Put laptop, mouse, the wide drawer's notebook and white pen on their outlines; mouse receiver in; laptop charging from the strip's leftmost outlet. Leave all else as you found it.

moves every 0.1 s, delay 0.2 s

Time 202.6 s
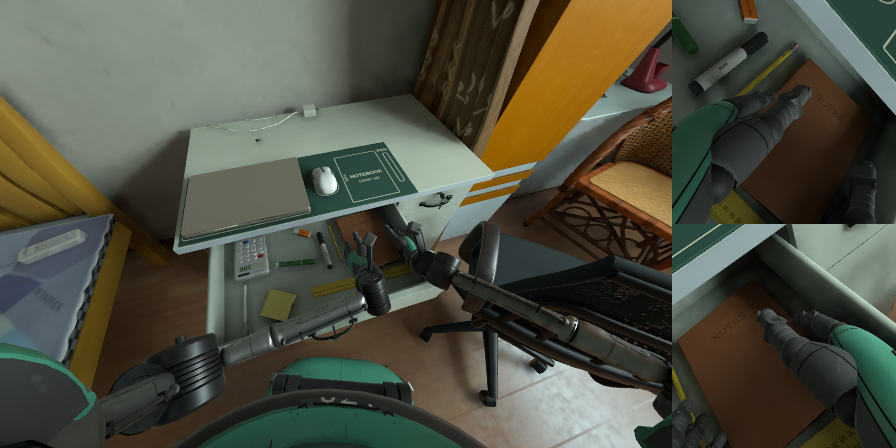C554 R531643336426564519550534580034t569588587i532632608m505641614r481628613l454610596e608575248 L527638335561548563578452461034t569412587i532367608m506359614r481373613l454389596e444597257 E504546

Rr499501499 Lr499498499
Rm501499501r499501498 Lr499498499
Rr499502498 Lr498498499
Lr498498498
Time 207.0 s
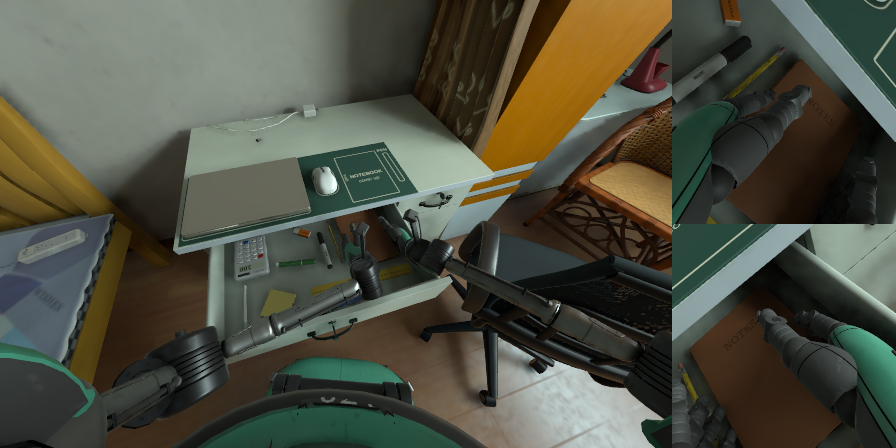C554 R528643340423561518548537580035t569588587i532632608m506642613r478634608l453613594e606576251 L526640340562547563578451460034t569412587i532367608m506359614r479365607l454387594e445596257 E504546

R495500499r501497502l501497502 L505499501r500506505l500502501
R491500498r501497502 L508499502
R491499496m499499501 L508498500r500507505l500502502
R492497494r502496504l501496503 L507497498r501508506
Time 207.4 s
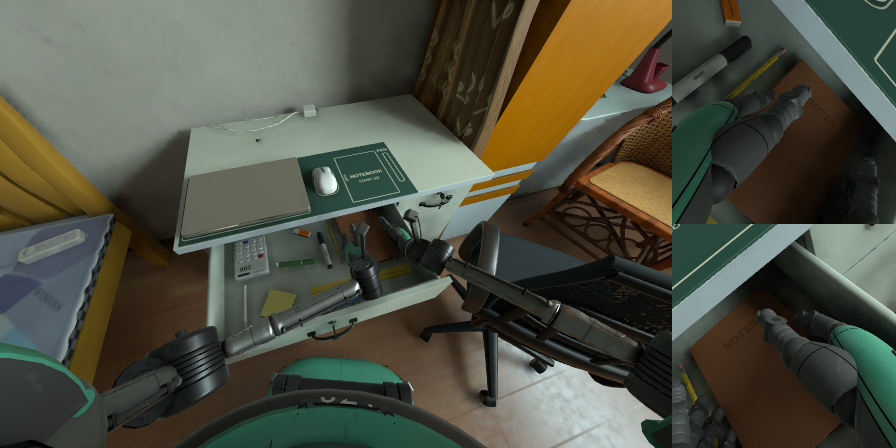C554 R528643340423561518548537579034t569588587i532632608m506641614r478634608l453613594e605577251 L527640340562548563578451460034t569412587i532367608m506359614r479365607l454387594e446596258 E504546

R495496490m499499502 L508495493501502498500r501510507l500504504
R497495485500501503500r503494505l502495504 L509494487501503497500r501511508l501505504e497501497
R499496480500502503500r503493506l502494505 L510494481501503497500l501506504e495502495
R500498476499502502500r503492506 L511496478500503497500r502512509
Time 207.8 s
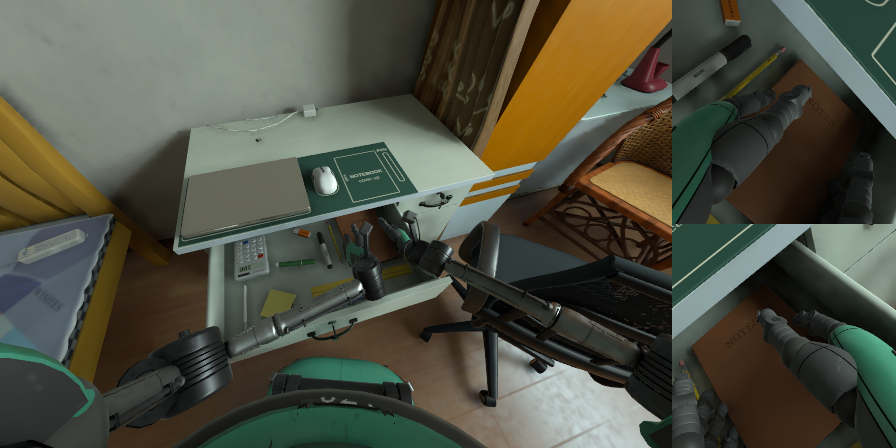C554 R528643338424562519549536579034t569588587i532632608m506642614r478636606l453614592e607576248 L528639338561549562578452460034t569412587i532367608m506359614r478364606l453386593e446597257 E504546

R499499477499502502500l502494505 L512497480500503497500r503512509l502506504
R498499481m498499500r502492506l502494505 L511497484501503497500r503513509
R496499488l502494505 L509497491r503513509
R494500494499500503500m498499499r503492506 L508497496r503514510l502506505
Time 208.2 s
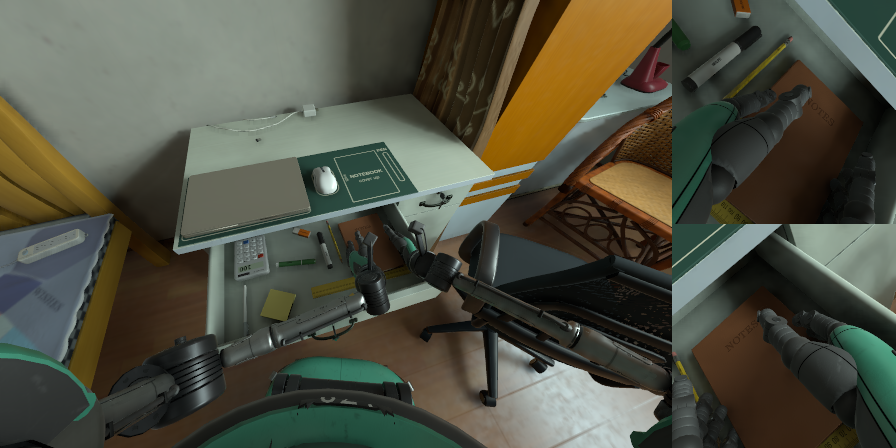C554 R531642330425562522552536577034t569588587i532632608m506641615r478635607l453613593e610576241 L530639330563549560577452458034t569412587i532367608m506359614r478365607l453387593e444598254 E504546

Rm499500499l502494505
Rr503492506
Rl503493505 Lr504514510
R492500498r503491507 L506498500
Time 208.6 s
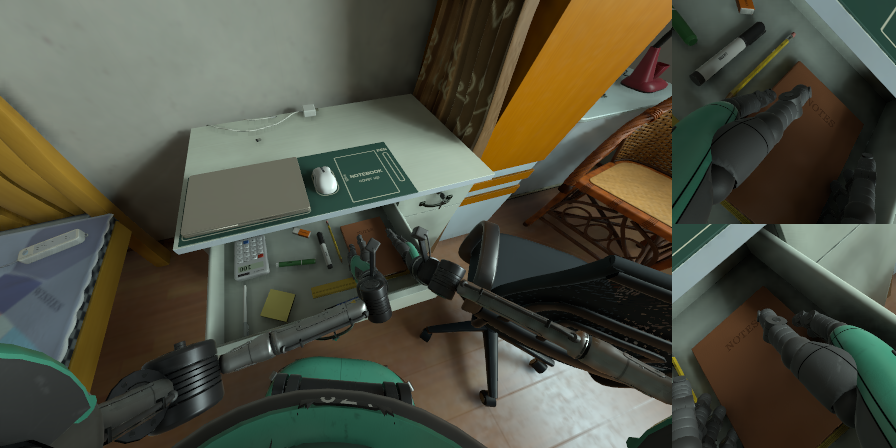C554 R532642328425562522553536577034t569588587i532632608m505640614r478634608l453613594e610576240 L530639328563549560577453457034t569412587i532367608m506359614r478366608l454388594e444598253 E504546

R493502498m499501500l503493505 L505500500r504515510
R497503499 L502501499r503515510
R502502501 L498500498
R504500502r503492506 L497499498l500504503
R504499502m498502499 L497498498
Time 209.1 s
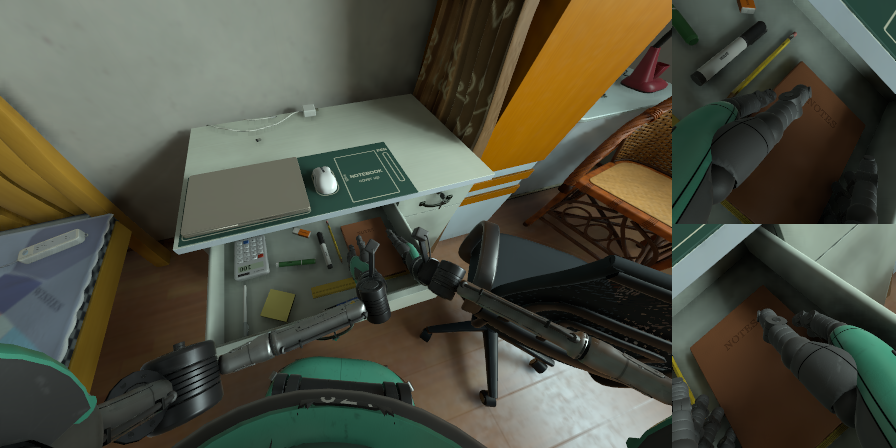C554 R532643328425562522552536577034t569588587i532632608m506640615r479632609l454610595e610575240 L529640328564549559577452457034t569412587i532367608m506359614r480368610l455390596e443598252 E504546

R501499507m499501499r502496502l501498502 L497497503r501509505l499498498
R496499513m501500500r501498501l500500501e496499512 L497497511r501507503l499496497
R492498521r501500500l500501499e492502518 L496498518r501504502l499496497
R490498526r500501500l499502499e489504520 L495498522r500501501e497496513
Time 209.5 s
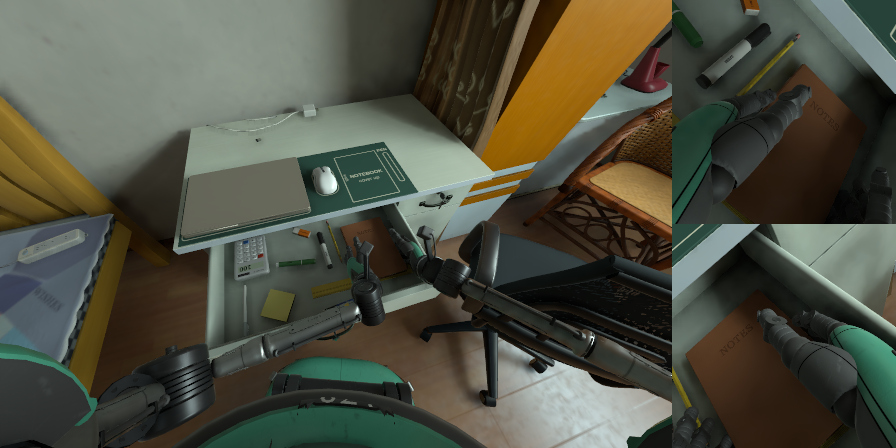C554 R534643331424561522552537577034t569588587i532632608m504642614r481627613l456607598e610575242 L527639329565548559576451456034t569412587i532367608m506359614r480375614l454392597e441598252 E504546

R491501524r500501499l499502499e488505519 L494501521r500500501l500499499
R493502520r500501499l499502499 L495502517r500499500
R496503512r500501499l500501499 L497503510r500499499
R498501505r500502499l499502498 Lr500498498
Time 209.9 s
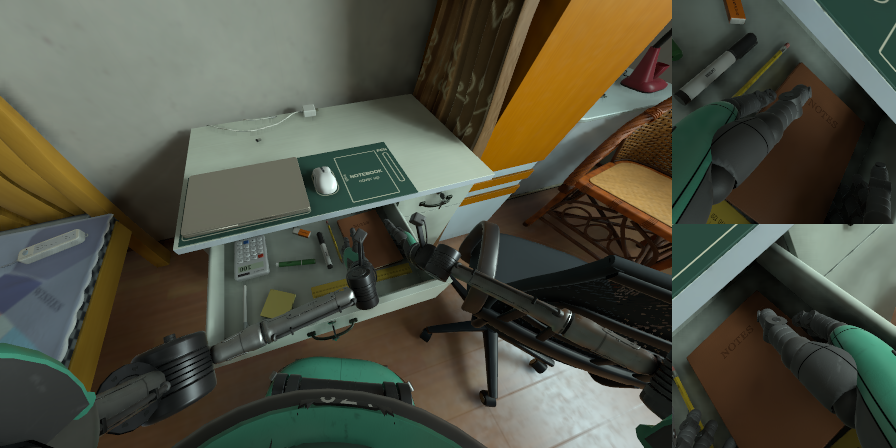C554 R531643340423561521551538577034t569588587i532632608m506642614r480630611l454611596e606576250 L525640337565547559575451456034t569412587i532367608m506359614r480373613l454389595e441596257 E504546

Rr499502498l499501498 Lr500498498
Rl499500499 Lr500496497
Rr499501499 Lr499496498
R503500501 L498500499l499499499
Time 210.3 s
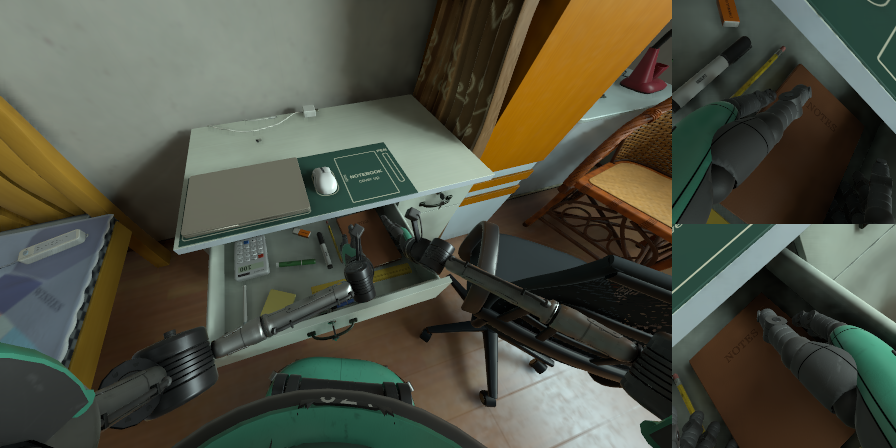C554 R530643342424561521551538577034t569588587i532632608m506642614r480632609l454612594e605577251 L525640339565547559575451456034t569412587i532367608m506359614r480370611l454389595e441596257 E504546

R506499502l499499500 L495498499
R504498506 L493498503
R499498510 L494499509
R496499511l500501500 L495500512
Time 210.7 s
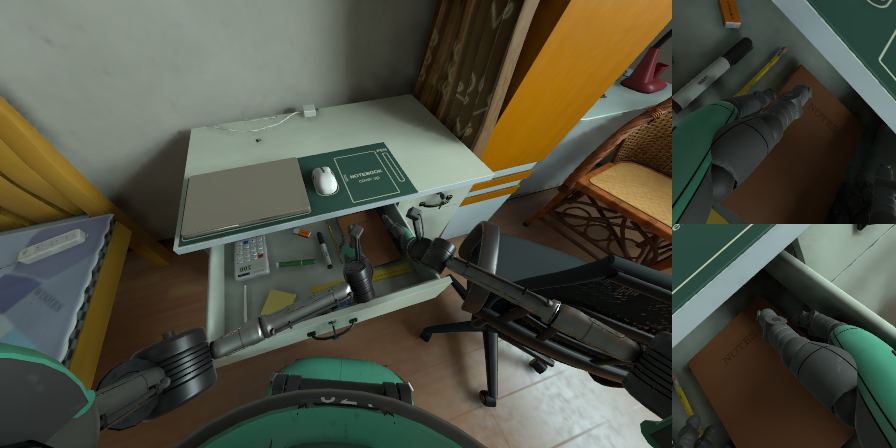C554 R532643343424561521552538577034t569588587i532632608m506642614r479633609l454611595e606576251 L524640338565547559575451456034t569412587i532367608m506359614r479367609l454388594e439596257 E504546

R496501510 L496501511
R495501506 L500501508l500500501
R491501500 L507501505
R489501496 L512501504
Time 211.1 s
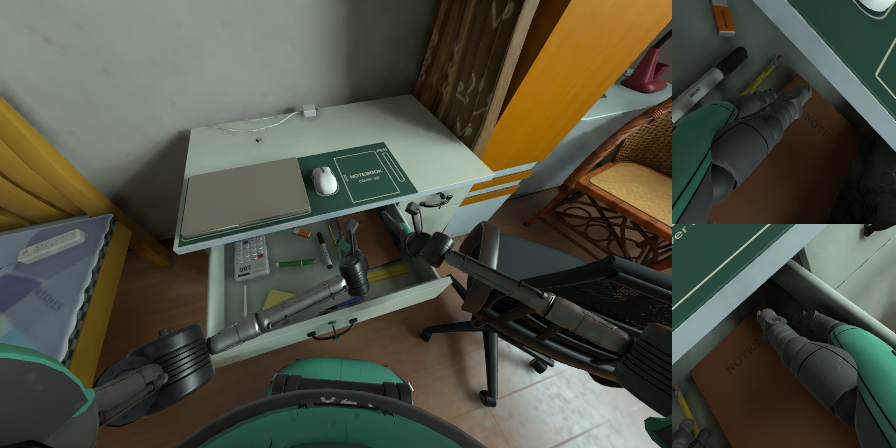C554 R530643347423561521551538577034t569588587i532632608m506642614r479633609l454612594e603577254 L522640343565547559575451456034t569412587i532367608m506359614r479367609l454388594e440596259 E504546

R487500495 L514500504l500502501
R486500495 L513500505l499502500e511498507
R485500495m500498501l500498501 L513500504l499502500
R487500496m499498502l501496503 L511500503r501506504
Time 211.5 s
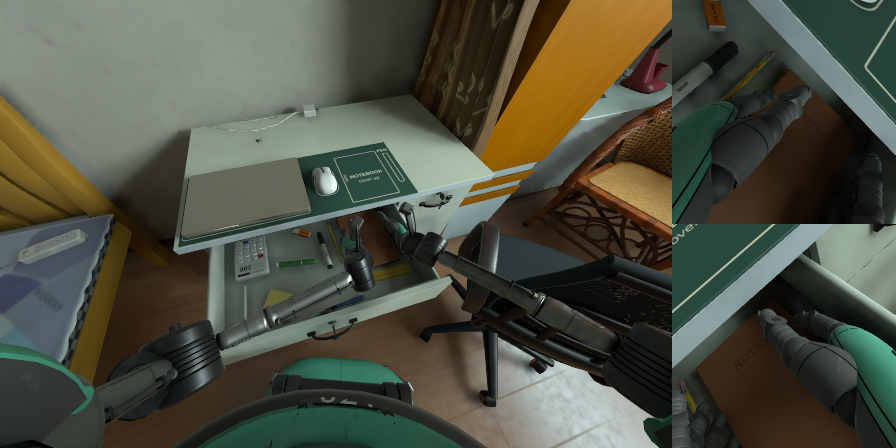C554 R527643346424561522552537577035t569588587i532632608m506643613r478635607l453614593e601579254 L526640345565548560576451457034t569412587i532367608m506359614r478363606l454387594e444595261 E504546

R489500497m499498502r502495505l501493505 L509499502r501508506l500505504
Rm499497502r502493506l502492507 Lr501510507l500507505
Rr503491507l503491508 Lm499502502r502511508l500508506
Rr503490508l503491508 Lm499503502r502513509l500509507
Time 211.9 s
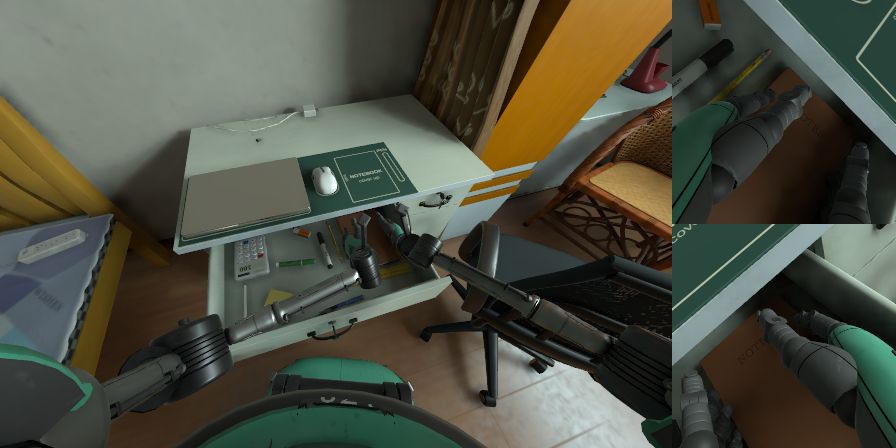C554 R525644345425562522553536577035t569588587i532632608m506643613r477638604l452616590e600580253 L527640345563550560577453458035t569412587i532367608m506357612r478361603l453384590e446595262 E504546

Rm499497502r503490508l503490508 Lr502513510l500510508
Rm499497502r503490508l503490508 Lr502514511
Rm498497502r503490508l504489509 Lm500502502r503514511l501510508
R487499497r504489508 L511498501m500502502r503515511l501511508
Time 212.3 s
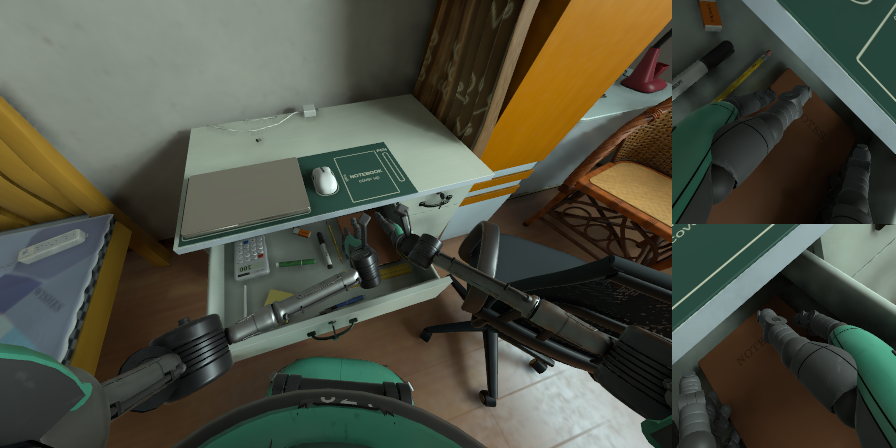C554 R526644345425563523553536577034t569588587i532632608m506641613r478636606l452615592e601580253 L526641345563550560578454458034t569412587i532367608m506359613r478363604l453385592e446595262 E504546

R482499495m498498502r504489508l504489509 L516498502r503516512
R479496494r504489508l504488508 L519495502r503516512l501512508
R480491492r504488509l505487509 L519489500r504518513
R483486487m498497503l505486510e505497497 L519483494r504520514l501514510
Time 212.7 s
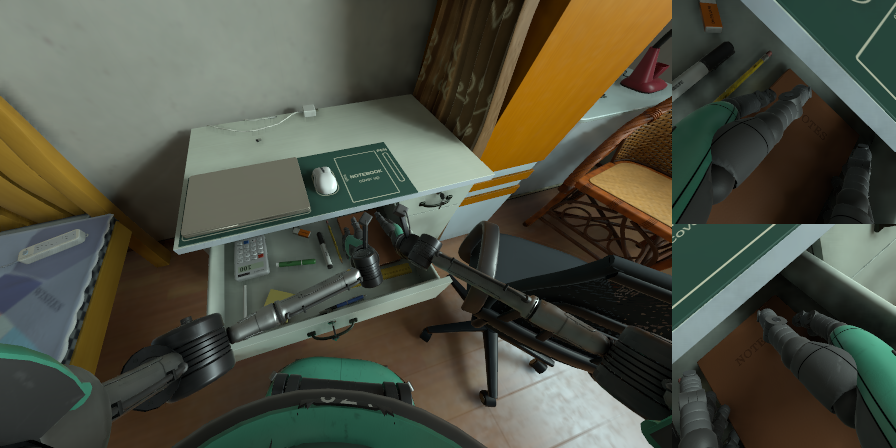C554 R525644345427564523554534577034t569588587i532632608m506642613r478636606l452615592e600580253 L527641346561552560579455458035t569412587i532367608m506358613r478362604l453384591e448595262 E504546

R486485479r505486511l505486510e510495492 L520479485r505521515l502515511
R488485472l505485511e512495487 L522479478m500500499r506523516l503516512
R490487468499499507500r505485511l505484511e513496482 L523479475503503492500m500499499r508524517l504517512
R490487466r505484511 L524480474r508526517l505518512
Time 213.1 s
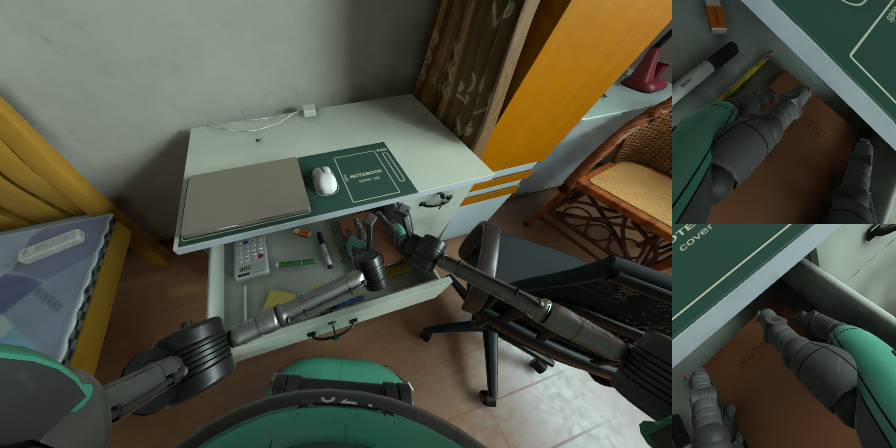C554 R527638340427565523555534577034t569588587i532632608m506641614r478636606l453615592e605577249 L529636340561552559579455459033t569412587i532367608m505360615r475361604l451384591e447596260 E504546

R490488465498499507500r505484512l505483512 L524480473r509527517l506519513e503503491
R489488466r505483512 L525479473r510528517l506519512
R489488465l505482512 L525478474r510528517l506520512
R487490470m499499501r505482512 L523481478r509529517l506520512
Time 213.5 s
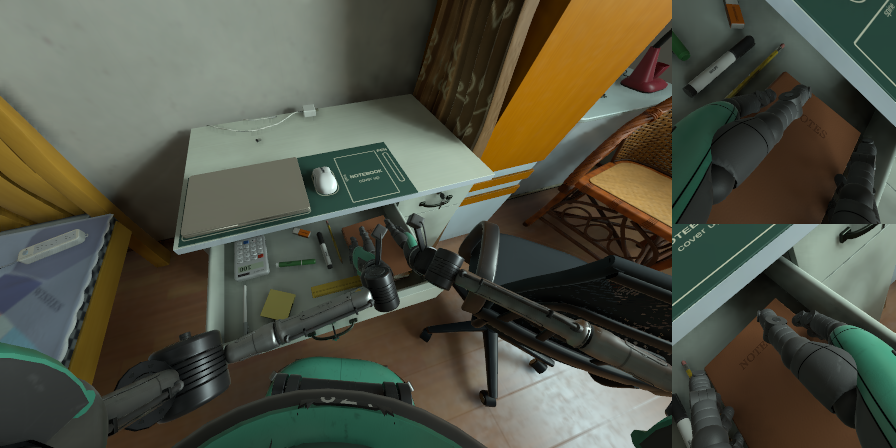C554 R531633328428565524556533576034t569588587i532632608m505640615r479636607l454614592e612573242 L532631328562553559579455458034t569412587i532367608m505359614r477363605l452385592e446597255 E504546

R483494481r505481512l505481512 L520486489r509529517l506520512
R481498490m499499500r505481512 L518491498r508530517l506521512
Rr505481512l504481512 Lr508531517l505521513
Rr505481512l504481512 Ll505522513
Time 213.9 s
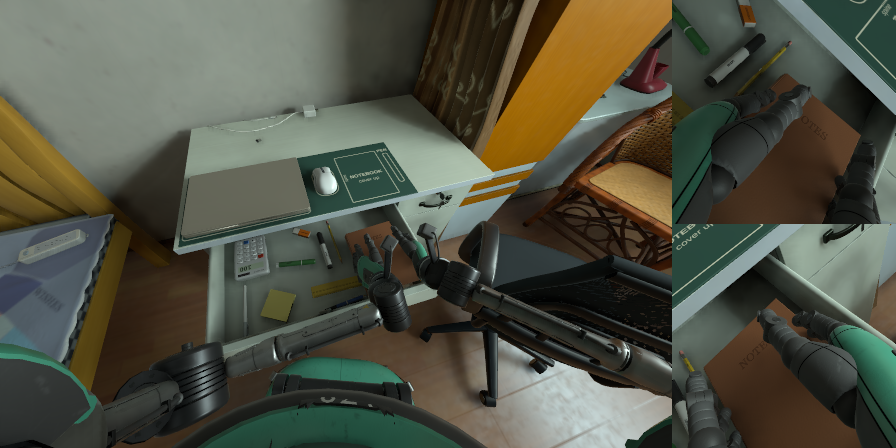C554 R533630322428565524556532576034t569588587i532632608m505640615r479635607l454613593e615570238 L534628322561553559579455458034t569412587i532367608m505359614r479364606l454386593e447598253 E504546

Rm499500500r505480512 Lr508532517
R479500493 L517491502l506523513
R480493493 L518484502r508532517
R481483494r506481512l505482511 L519474502r508532517l506523513
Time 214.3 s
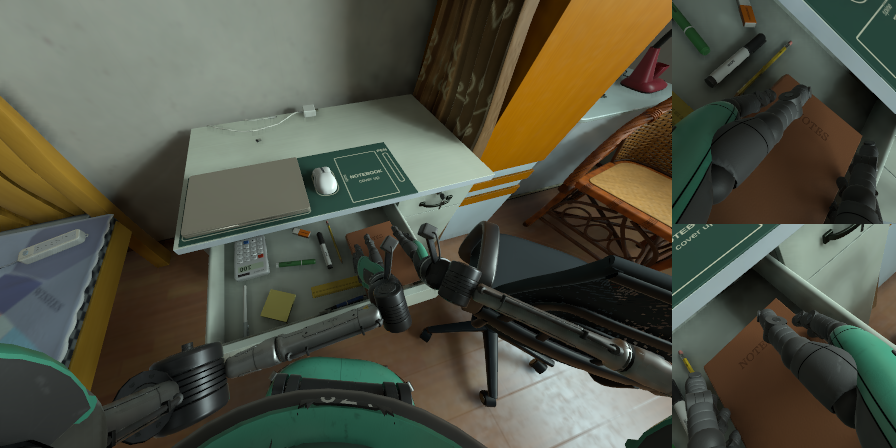C554 R533630322429566524556532576034t569588587i532632608m505640615r478633608l453612594e616570238 L533629322561553559579456458034t569412587i532367608m505359614r479365607l453386593e447598253 E504546

R482470494m500501499l505482511 L521461502e508498508
R497461499499501505500r503493504l501499501 L510459502i500499499r498497499l500501500e507497509
R504453501r497511494l497512493 L504453500r494477488l496484491e506497509
R505451501r495516490l496515490 L503452500r493475487l495482490
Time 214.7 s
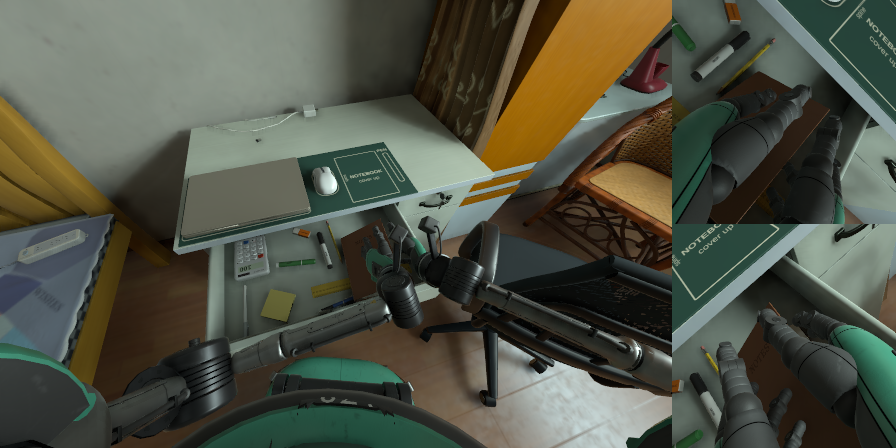C554 R529619320424561523553537576034t569588587i532632608m505641614r484615619l458596605e618567238 L539615323565548559575452456034t569412587i532367608m505359614r486393623l459407605e450597255 E504546

R504454506r496514491l497511492 L503454506500501499500r496485490l497488493
R503457514e506484512 L502458514
R500470527e498495520 L500471527
R498485539 L498485539
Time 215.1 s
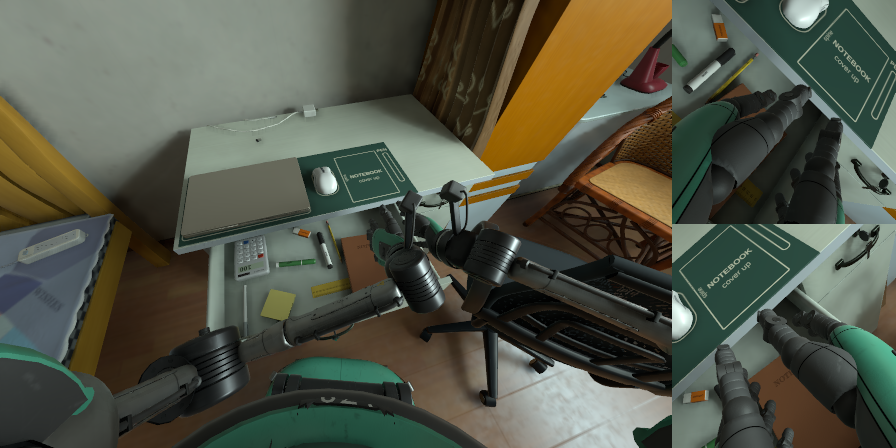C554 R530600323424560523553538576034t569588587i532632608m505641614r479632609l454611595e621559241 L540596325567547558574450455034t569412587i532368609m505359614r479368609l454388595e455595260 E504546

R496495546 L496495546e503489521
R496498548 L496498547e499486526
R495499547 L495499547e495483531
R495499547 L494500547e497483528
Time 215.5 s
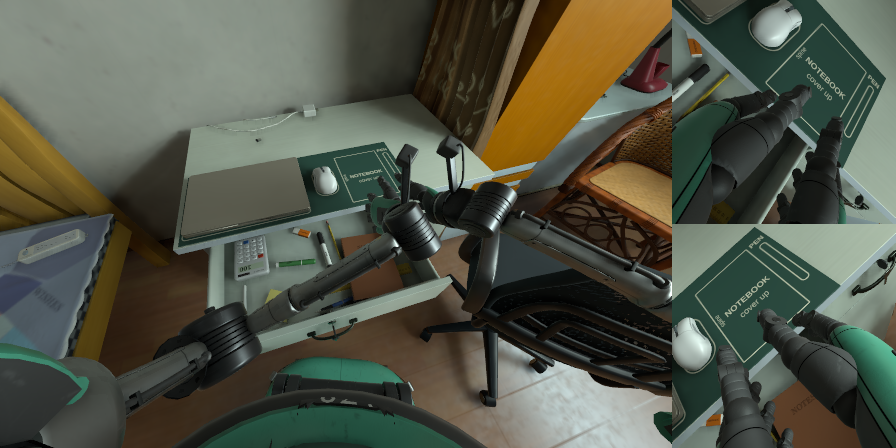C554 R529596340423560522552538576034t569588587i532632608m505641614r479633609l454612594e615563252 L539592342567547558574450455034t569412587i532368609m505359614r479367609l454388595e457591268 E504546

R495500547 L493501547e501484522
R495502547 L493502547e504485518
R493506546 L492506546e504486516
R490510545 L490510545e502487516
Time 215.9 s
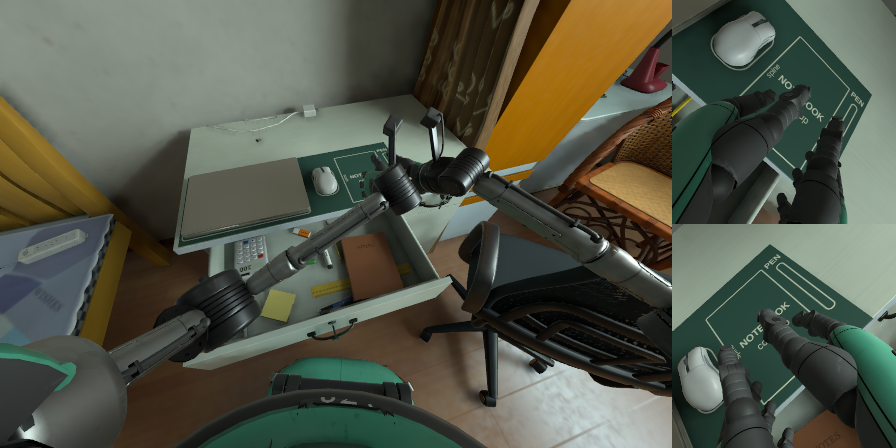C554 R527596360423560522552538577034t569588587i532632608m505641614r479633609l454612594e606566265 L537593362567547558574450455034t569412587i532368608m505359614r479367609l454388595e457584278 E504546

R488512544 L488513544e497483520
R488514543 L486514542e497481521
R490512536 L487511536e500483515
R492510527 L491509527e504488509
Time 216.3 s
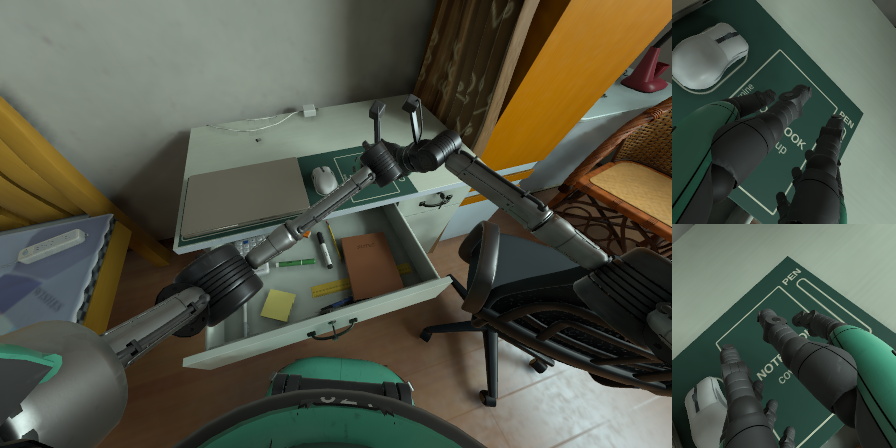C554 R522601380423560521551538577034t569588587i532632608m505641614r479633609l454612594e593566277 L532598382567546558574450455034t569412587i532367608m505359614r479367609l454388595e457577286 E504546

R496505515 L495505515
hold
hold
hold
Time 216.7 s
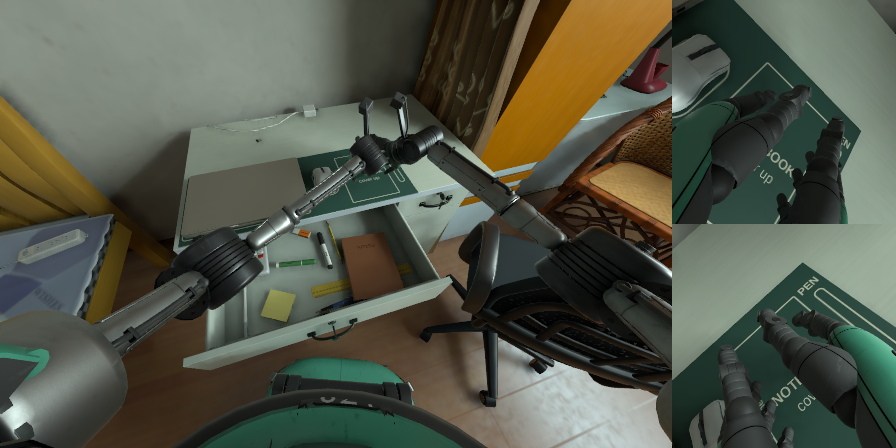C554 R520603386423560522552538577034t569588587i532632608m505641614r479633609l454612594e586565281 L530600388567546558574450455034t569412587i532367608m505359614r479367609l454388595e458574288 E504546

R509498480 L504497477
R517495460 L508494454
R522492449 L510492441e487523481
R521491448 L510491441e489519482
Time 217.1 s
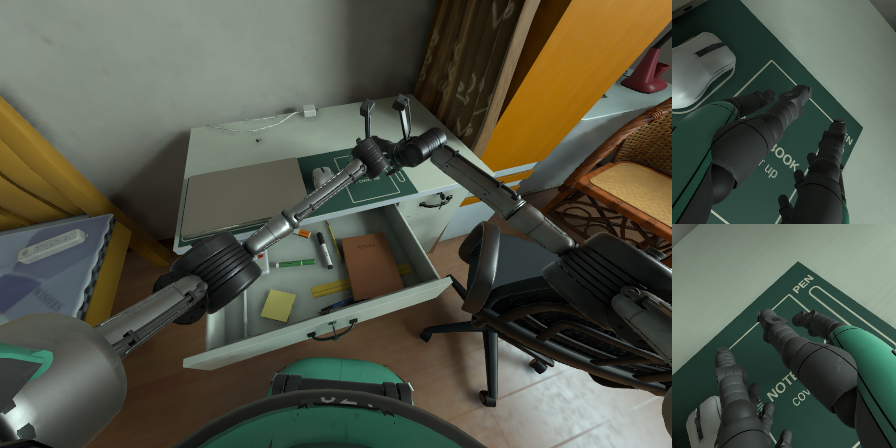C554 R524602376424561523553538576034t569588587i532632608m505641614r479633609l454612594e593567276 L532598376567547558574450455034t569412587i532367608m505359614r479367609l454388595e455578285 E504546

R519495448500500501500 L504496442e487519480
R516498448499500502500 L498500443e484519477
R512502446498501506500 L489506444500502500500e476519475
R509505445498502511500 L482509445500503499500e469518473
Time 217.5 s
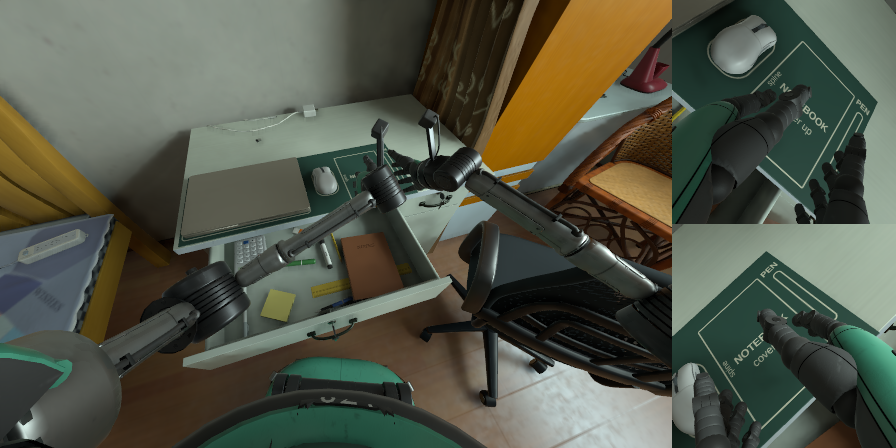C554 R531600357423560524553538576034t569588587i532632608m505641614r479633609l454612594e608566260 L533597356567547558574450455034t569412587i532367608m505359614r479367609l454388595e450586277 E504546

R505510445497503513500 L478513447500503499500e468520464
R503514447497504513500 L476516449500503499500e471520455
R502523454497503511500 L478523455500503499500e475518448
R502532463498502509500 L482531463500503499500e477512452
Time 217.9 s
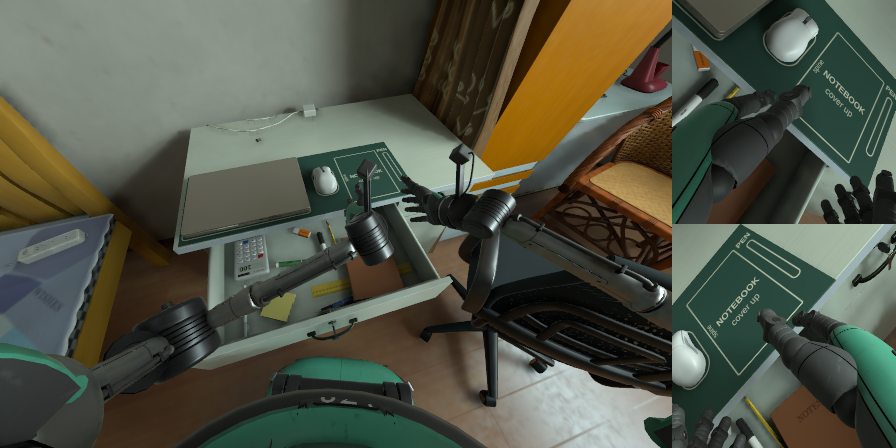C554 R534603335416548526550549572034t569588587i532632608m505641614r479633609l454612594e619562243 L525601334569546556572450452034t569412587i532367608m505359614r479367609l454388595e438594262 E504546

R501539477499501506500 L489539477e487508458
R501544489 L495545489e498507463
R500546497 L499548497e505506470
R500543499 L500545499e507504477
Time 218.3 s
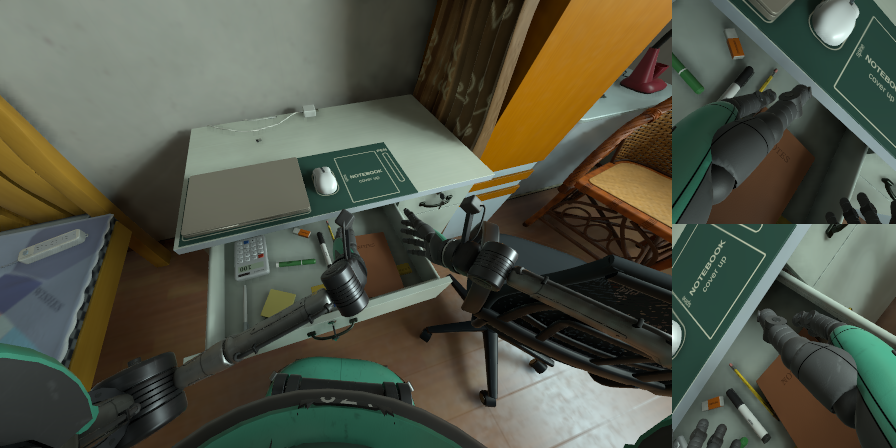C554 R534618325413540527547554570034t569588587i532632608m505641614r479633609l454612594e620564234 L520617324571545554570449450034t569412587i532367608m505359614r479367609l454388595e432598244 E504546

R500527500 L499528499e506502486
L499511499
hold
hold
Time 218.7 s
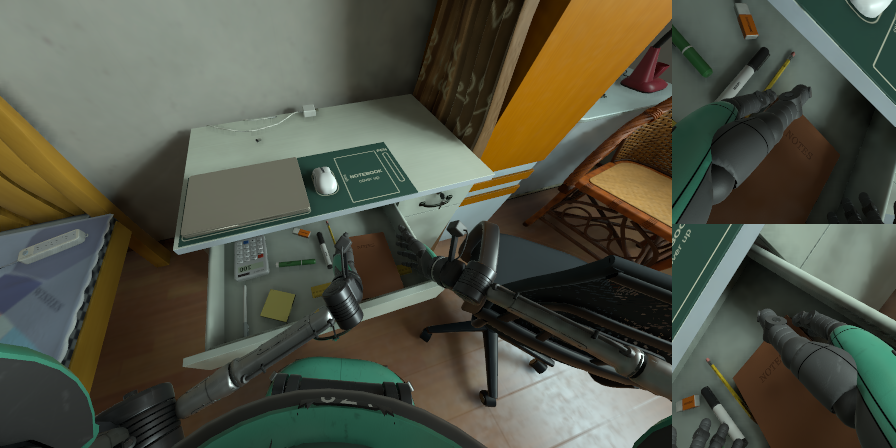C554 R534630325412540527546554570034t569588587i532632608m505641614r479633609l454612594e616570233 L520629323571545554570449450034t569412587i532367608m505359614r479367609l454388595e434599238 E504546

R500507500 L500507500e505502494
R500515500 L500515500e509502488
R500520500 L500520500e508502489
R500517500 L500519500e504500495
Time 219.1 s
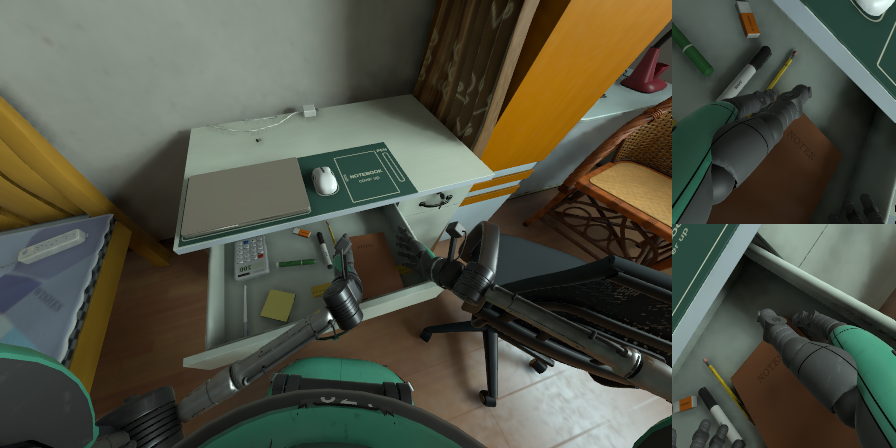C554 R534632325413540527546554570034t569588587i532632608m505641614r479633609l454612594e615571233 L520632323571545554570449450034t569412587i532367608m505359614r479367609l454388595e435600235 E504546

R500511500 L500513500
R500504500
hold
hold
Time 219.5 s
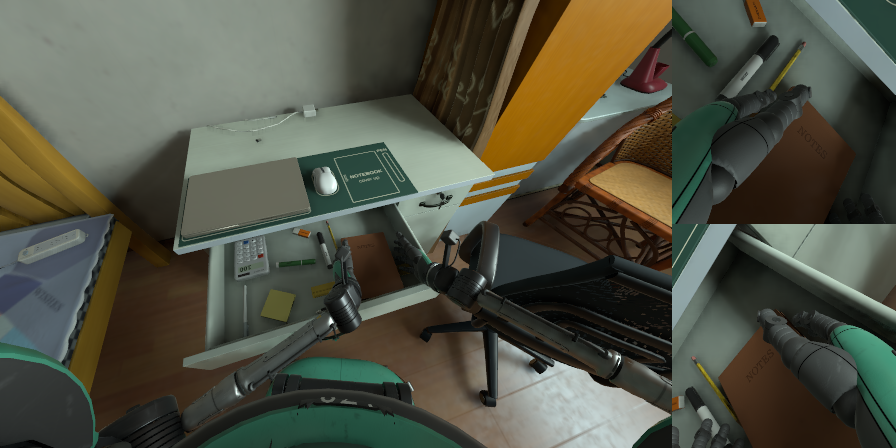C554 R534638325413540527546554570034t569588587i532632608m505641614r479633609l454612594e614573233 L520638323571545554570449450034t569412587i532367608m505359614r479367609l454388595e436600234 E504546

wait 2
R500501500 L500501500
R500503500 L500503500
R500505500 L500505500
R500500500 L500499500
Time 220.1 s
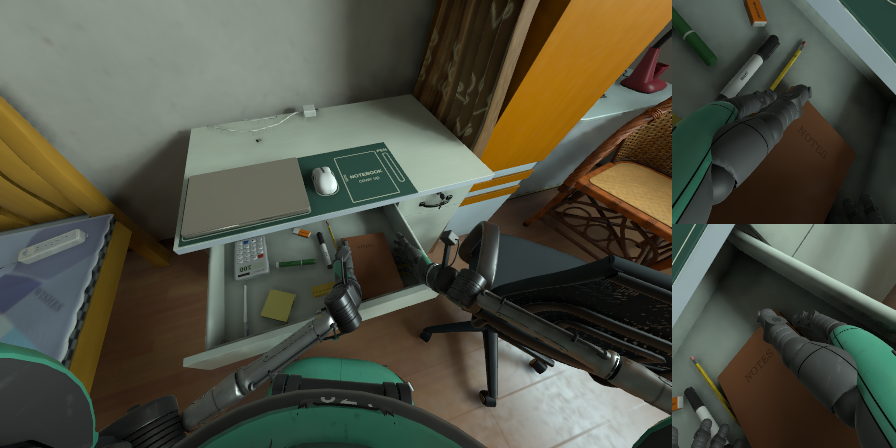C554 R534638325413540527547554570034t569588587i532632608m505641614r479633609l454612594e613574233 L520638323571545554570449450034t569412587i532367608m505359614r479367609l454388595e437600234 E504546

hold
Rl498501499
Rl499500500
hold
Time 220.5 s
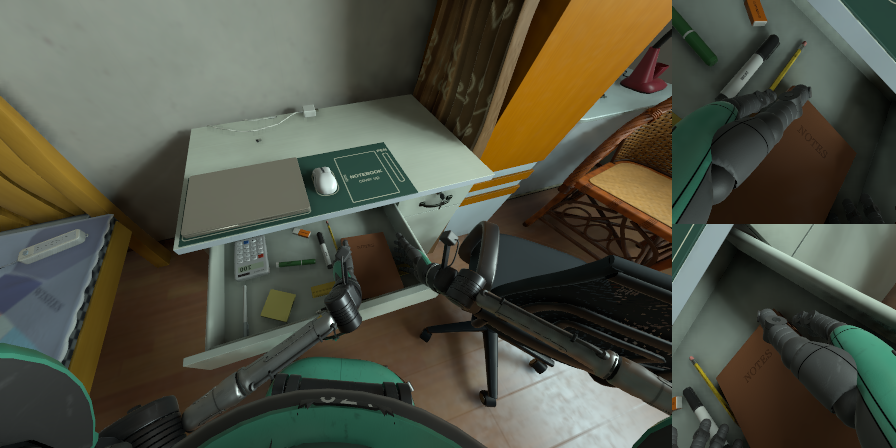C554 R534638325413541527547554570034t569588587i532632608m505641614r479633609l454612595e613574233 L520638323571545554570449450034t569412587i532367608m505359614r479367609l454388595e437600234 E504546

hold
L500500500
L500502500
L500503499
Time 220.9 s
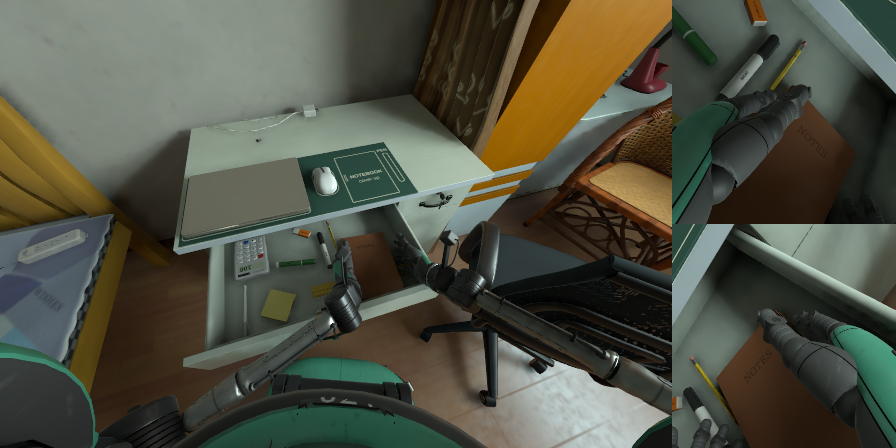C554 R534638325413541527547554570034t569588587i532632608m505641614r479633609l454612595e613574233 L520638323571545554570449450034t569412587i532367608m505359614r479367609l454388595e437600234 E504546

R500500500500500500500l499501499 L500504499
L500505500
L500499500l499500499
Rl499500500 Ll497500499
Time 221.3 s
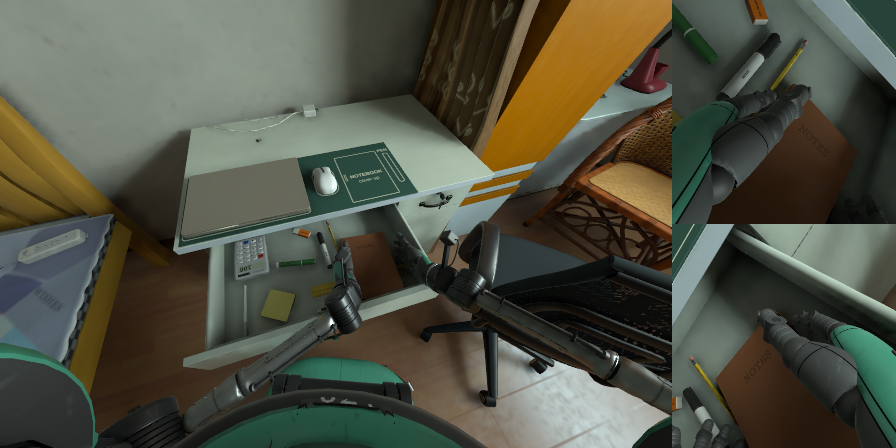C554 R534638325413541527547554570034t569588587i532632608m505641614r479633609l454612594e613574233 L520639323571546554570450450034t569412587i532367608m505359614r479367609l456388595e437600234 E504546

L500499501
Ll499500500
hold
hold
R496499499 L504499501l500499500
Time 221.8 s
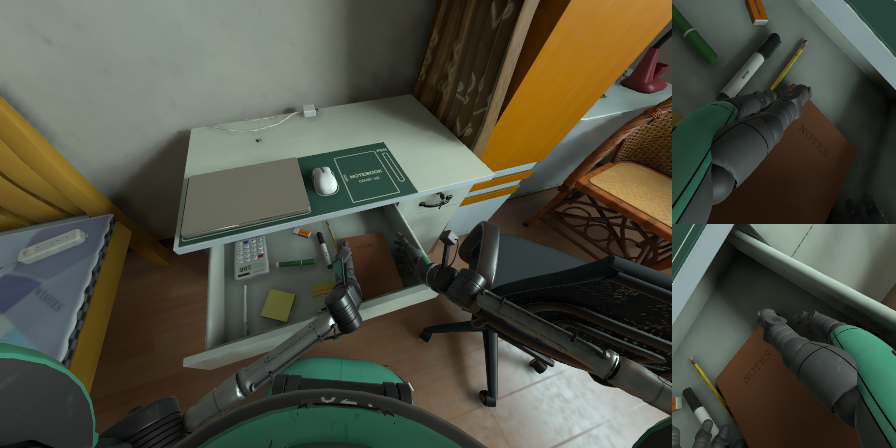C554 R534638325413541527547554570034t569588587i532632608m505641614r479633609l454612595e613574233 L520639323571546554570449450034t569412587i532367608m505359614r479367609l454388595e437600234 E504546

R492499499 L508499501
R488499498 L511499502
R487499498 L512499502l500501500
R487499498 L513499502
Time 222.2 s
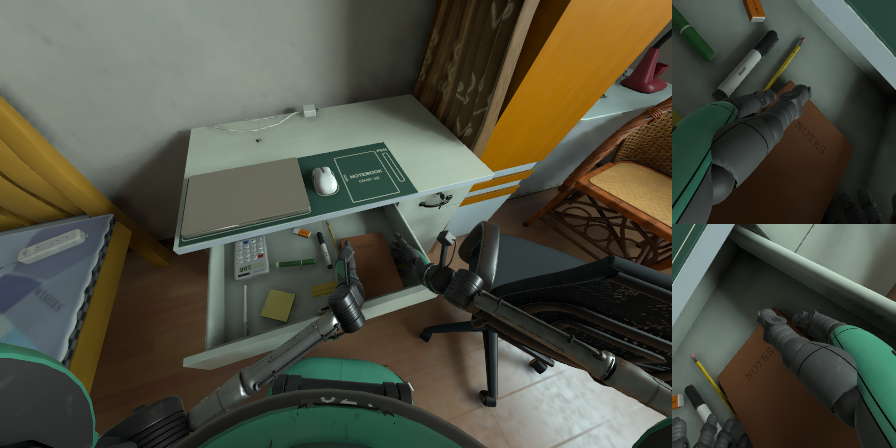C554 R531638324413541527547554570034t569588587i532632608m505641614r479633609l453612595e612575233 L522639324571546554570449450034t569412587i532367608m505359614r479367609l454387595e439600234 E504546

R487499498 L513499502
R487500498 L514499502r500504503
R487500497r501495504l500495504 L513499502r500506506l501505504
R488500497 Lr500509508l501507506
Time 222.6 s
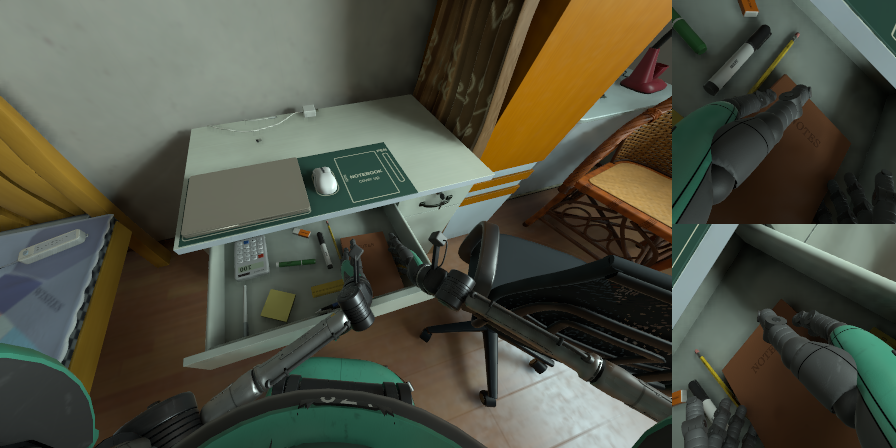C554 R529638324414543528549553570035t569588587i532632608m505642613r478638605l453616591e610578233 L525639325569547554572451451034t569412587i532367608m506358613r479361603l453383590e443601236 E504546

Rm500498502r501492507l501492506 Lr501511510l502509508
Rm500497503r501491508l501491507 Lr501513511l502511509
Rr502490509l501490508 Lm500503502r501514512l502512510
Rm500497503r502489509l501489508 Lm500503502r501515512l502513510
